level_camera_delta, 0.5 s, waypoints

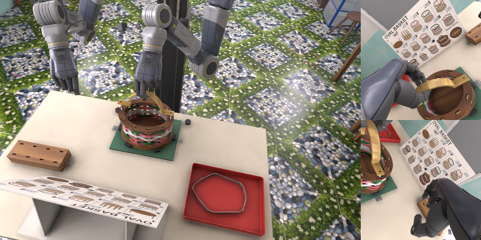R -309 596 607, 1 100 0, 35 0 -94, 24, tips 16 20 107, 17 74 108, 6 43 74, -10 40 66, -21 39 59. L -78 571 581, 0 100 0, 18 0 98, 16, tips 15 -31 124, 24 -62 126, 6 -63 125, -10 -42 56, -22 -41 51. Base. Camera 813, 6 77 63, 100 -7 0

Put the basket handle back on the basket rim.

R500499499500500500499t500501500i500500500m500500500r500500499l500500500 L500507500499497500486t501490498i499507498m500503499r500501501l501501501 B500500500
